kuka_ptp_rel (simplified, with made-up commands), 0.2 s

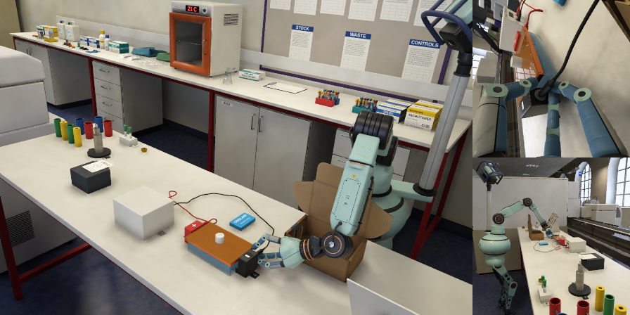R joints 10 51 93 -78 62 -27, 497 -315 931, -8 -87 -48, 17 46 -87, 17, tips 0 -32 146, 9 2 147, -2 7 147. Torso joints 306. Base. Camera 1448 -127 1697, -87 -26 -41, -31 95 5

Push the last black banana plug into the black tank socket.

PTP_REL {A1 0.01, A2 0.04, A3 -0.05, A4 0.01, A5 0.00, A6 -0.03}
GRIP(14.9)
SET_thumb({thumb_x 0.0, thumb_y 7.2, thumb_z -2.8})
SET_middle({middle_x 2.3, middle_y -1.4, middle_z 1.4})
